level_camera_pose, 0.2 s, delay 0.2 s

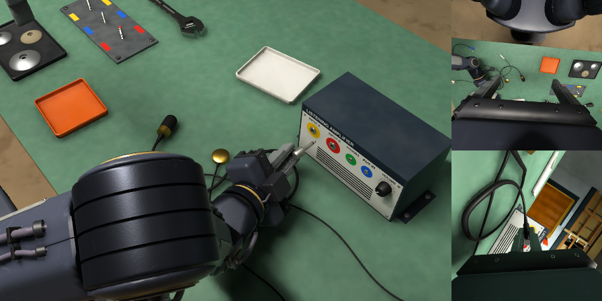R 71 627 485, 55 21 81, -39 -79 47, 11. L -284 316 504, 0 100 0, -63 0 77, 110. Camera 690, -4 78 62, 100 5 0
R518657371555521581461421547011 L429579376500600500437500577110

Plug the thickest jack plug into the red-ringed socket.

R523657367555521581461421547000 L429579376500600500436500577110
